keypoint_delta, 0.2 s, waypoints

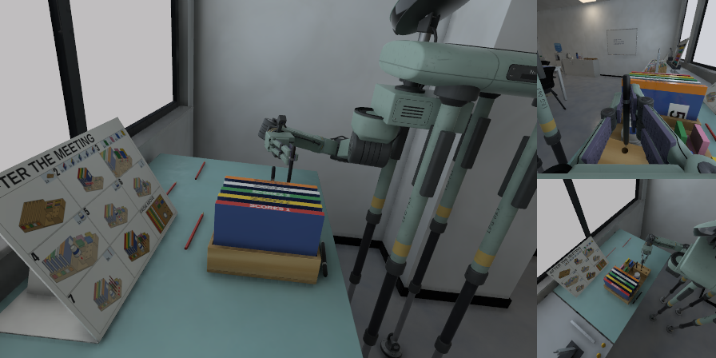R 97 306 853, 25 1 -97, -97 -1 -25, 10. Base. Camera 1269, 4 41 91, 99 -10 0

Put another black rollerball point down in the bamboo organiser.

R506506497489497497497497501 B500500500
